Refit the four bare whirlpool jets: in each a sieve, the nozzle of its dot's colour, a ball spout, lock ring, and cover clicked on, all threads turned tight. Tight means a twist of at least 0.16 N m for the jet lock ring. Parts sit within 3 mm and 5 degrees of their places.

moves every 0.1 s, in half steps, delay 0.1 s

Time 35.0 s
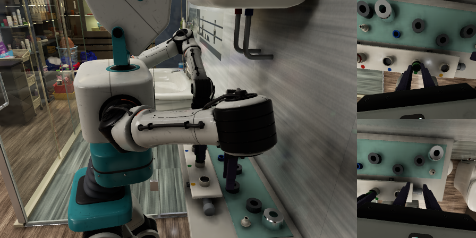C524 R540629413500600501499501400043e527544341 L521634459500600500533500406028e508538527

hold
hold
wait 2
L502504500
L502508500
L502514500
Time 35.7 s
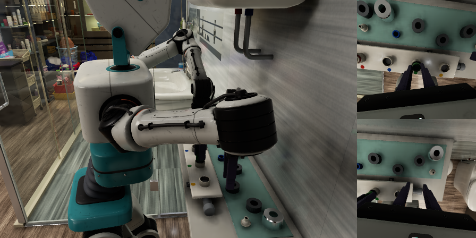C524 R540629413500600500499500400043e527544341 L522634459500600500533500405028e508539527

L500518500
L500516500
L500510500e501498494
hold
hold
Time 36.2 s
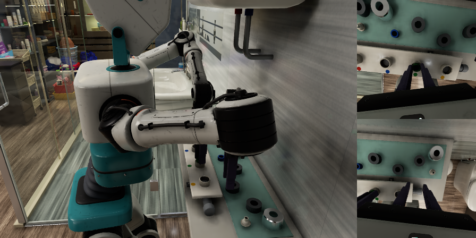C524 R540629413500600500499500400043e527544341 L522639459500600500533500405028e509540526

hold
L500500500500500500515
hold
hold
hold
hold
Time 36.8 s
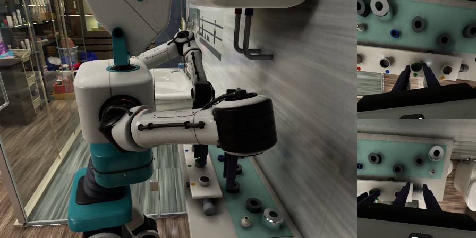C524 R540629413500600500499500400043e527544341 L522639459500600500533500405043e509540526

hold
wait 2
L509478513
R501500506 L517460530500502500500
R503506530e520486536 L530470557
R506512559 L542494581500502500500
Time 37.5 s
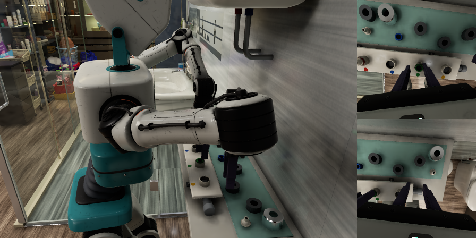C524 R540629415500600501498501400043e528544342 L524633463500600500532500405043e507538530

R508516583 L549508591500502500500
R508518597 L551512592500504500500
R510520602 L549512589
R510520604e533502608 L549514591502502500500e475516544
R509520605 L549514591502504500500e478514536
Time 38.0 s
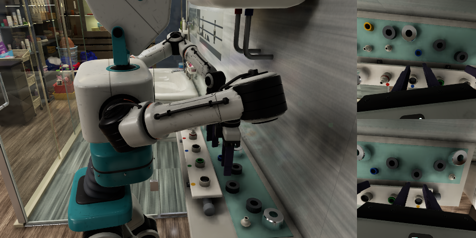C524 R542634439500600500499500400043e540542365 L537635488500600499530499404043e500543547

R510520604 L549512589e480520534
R512520604 L549514589e481518530
R512520602 L549514589500502498500
R510520602 L549512589500504498500
R510518600 L551512590502504500500
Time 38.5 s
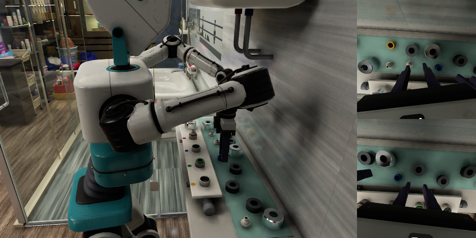C524 R545640467500600500498500400043e544546394 L551639512500600499527499404043e495548556

R509516585 L551514590
R509512565 L549512587502502498500
R506506537 L541510575500502498500
L530508557500502498500e506508497
L517504530e504502496
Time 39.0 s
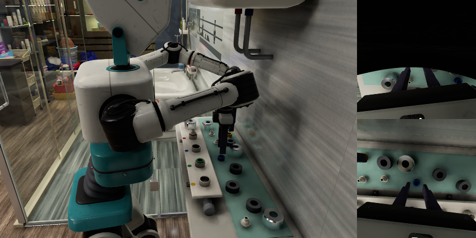C524 R547643484500600500498500400043e542553413 L562642534499600499525500403043e495555558

L507500509
hold
hold
hold
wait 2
R500504500 L500502500
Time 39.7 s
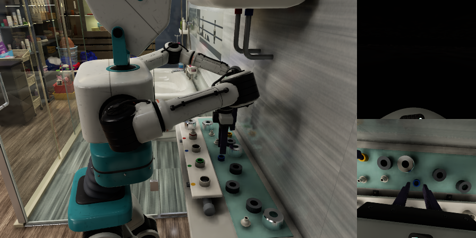C524 R547643484500600500499500400043e542553412 L565643537500600500524500403043e495556558

R500516500 L498516500
R500530500 L498532500
R500536500 L500536500
R500534500 L502534498
R500524500 L500524498
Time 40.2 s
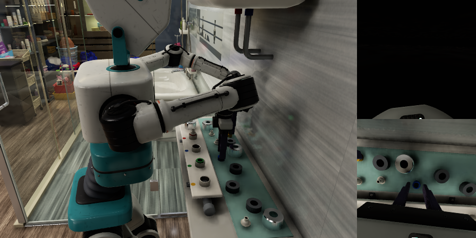C524 R547649484500600500499500400043e542556413 L565649537500600500524500403043e496558558

R500514500 L500514500
R500508500 L500506500
L500502500
hold
R500498500500500500482 L500500500500500500482
hold
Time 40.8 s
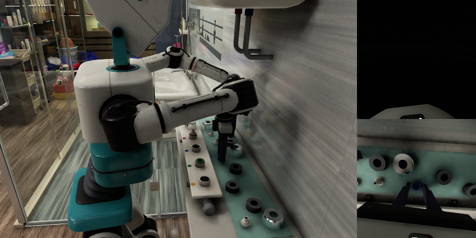C524 R547652484500600500499500400043e542558414 L564652537500600500524500403043e496560558

hold
hold
hold
hold
R500500500500500500496
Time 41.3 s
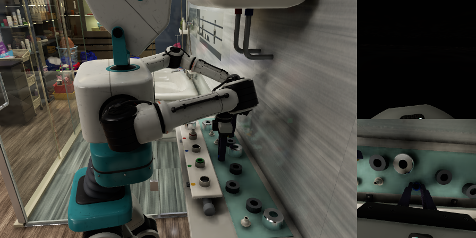C524 R547652484500600500499500400028e542558414 L565652537500600500524500403043e496560558

hold
hold
L500500500500500500495
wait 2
R498486500 L496470504
R494468499e496474498 L489438507e483464512
R484452500 L483414512e474454515
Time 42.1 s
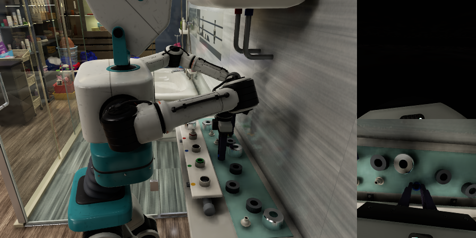C524 R546650484500600500499500400028e542558414 L564648538500600500524500403029e495559558

R474444501 L476408516e470454517
R464446502 L476416516e470460515
R456452502 L481434512
R443466504 L489466507
R437480504 L498490502
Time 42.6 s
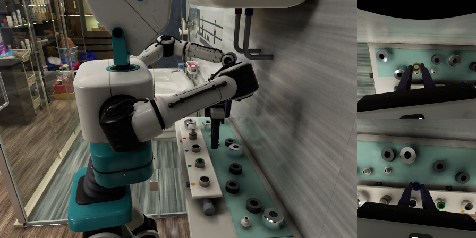C524 R539637485500600501498501400028e540548412 L559628541500600500524500403029e488548562

R435492503
R437498504
R449498503
R464498502
R480500502
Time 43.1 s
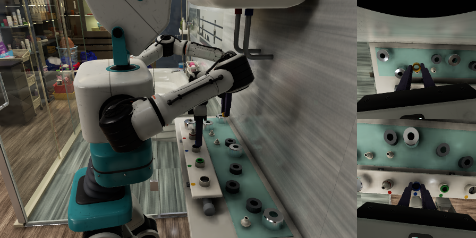C524 R522634486501600500499500400028e538544416 L559626541500600500524500403029e487548562

hold
hold
hold
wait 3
R500506500
R500510500
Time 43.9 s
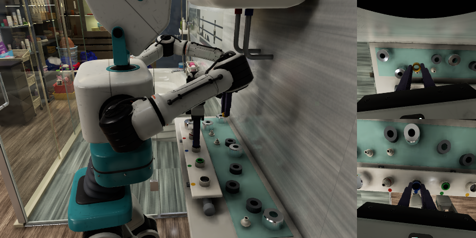C524 R520634486500600500499500400028e537543416 L559627541500600500524500403029e487548562

R500514500
R502516500
R500516500
R500512500
hold
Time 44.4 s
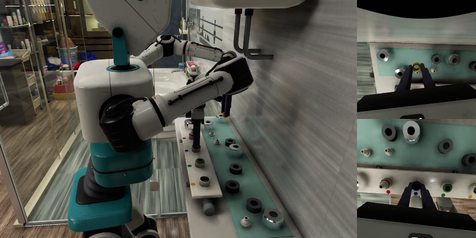C524 R520638486500600500499500400028e538545417 L559627541500600500524500403029e487548563

hold
hold
R500500500500500500515
hold
hold
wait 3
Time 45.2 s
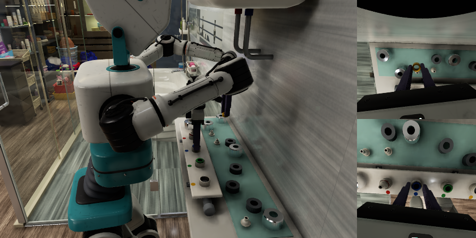C524 R520639486500600500499500400043e538546417 L559627541500600500524500403029e487548563

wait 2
R503476490 L491502473
R506454479e501468472 L482504444
R513450451e505462446 L474504419
R522462426e512470423 L471506407
R527478412e515482411 L470508402
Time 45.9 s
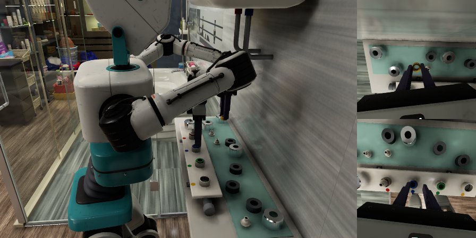C524 R521632482500600501499501400043e539540411 L556627533500600500525500403029e488546562

R527492408e513490409 L468506400
R528500406e508494406 L468506400
R528500406 L468506402
R528500406 L470506402
R528500406 L470508402e535488451
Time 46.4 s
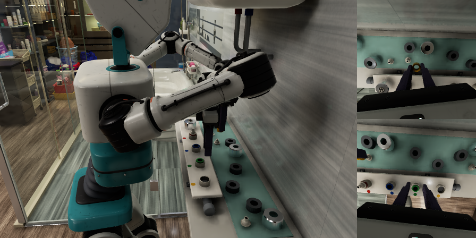C524 R529628456500600501499501400043e541537385 L547629504500600500524500403029e494543554

R528502406 L468508402e536486445
R528502406 L468506402e534488443
R528502406 L468506402
R528500406 L470508402
R528500406e457516413 L470508402
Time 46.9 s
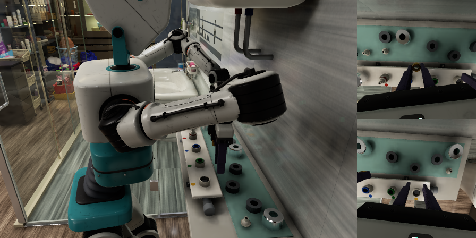C524 R536629430500600501499501400043e536541357 L538631477500600500524500403029e504540539

R528502406 L470506402
R528502406 L468506402
R528500406 L468508402e521498416
R528500406 L470508402e515496411
R527500410 L472506405e513506415
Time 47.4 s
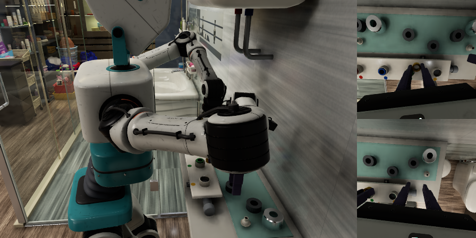C524 R544629404500600501499501400043e522548333 L529633450500600500524500403029e511540518

R524502424 L474504419e508508426
R518502444 L480504438
R509500469 L489502467
L495502489
hold
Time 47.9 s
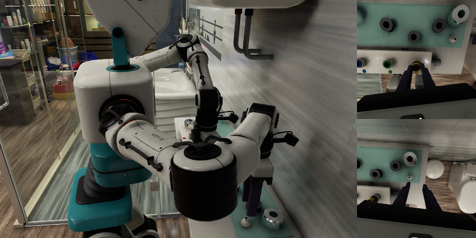C524 R549629386500600501499501400043e510556322 L523634431500600500524500403029e513541501

hold
hold
hold
hold
L502504502
L504510500
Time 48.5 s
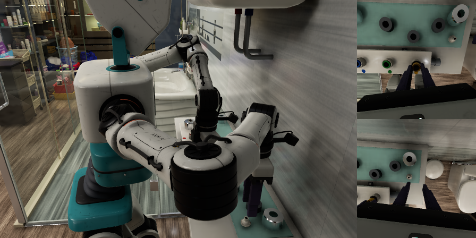C524 R549629387500600500499500400043e510556322 L523635431500600500524500403029e513541501

L504514500
L502516500
L500514500
L500510500
hold
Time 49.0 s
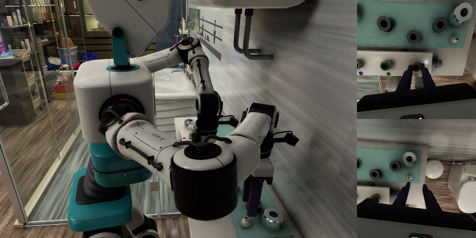C524 R549629387500600500499500400043e510556322 L524638431500600500524500403029e514543501

hold
hold
L500500500500500500515
hold
hold
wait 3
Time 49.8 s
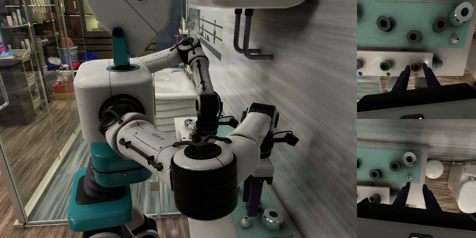C524 R549629387500600500499500400043e510556322 L524639431500600500524500403044e514543500

hold
hold
R505516511500500500486 L503472510
R510532521 L508446525500500500486
R513544529 L516448558
R515552534 L524468585e486478579
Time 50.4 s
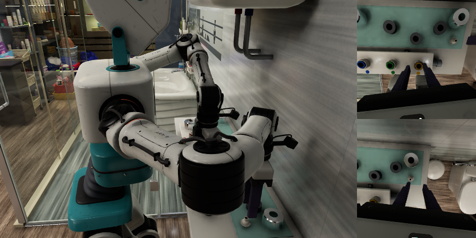C524 R550633389500600500499500400043e513555324 L525633434500600500524500403044e513540504

R515546532e536508526 L528486599e483488587
R512534523 L528500603e481496587
R507518511 L528508603
L530510604
R500500500 L530514604
